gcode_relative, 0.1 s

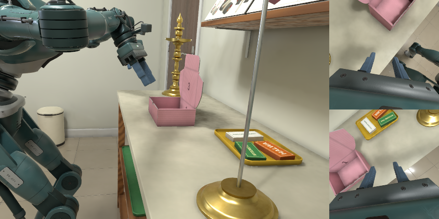R 454 -234 978, 52 -23 -82, -41 -91 0, 50. L 448 180 981, 19 -33 -92, -88 -47 -2, 49. Base. Camera 337 -1023 1096, 21 94 -25, 98 -20 6

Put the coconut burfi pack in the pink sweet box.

M100 (base) -1.1 -2.4 0.5
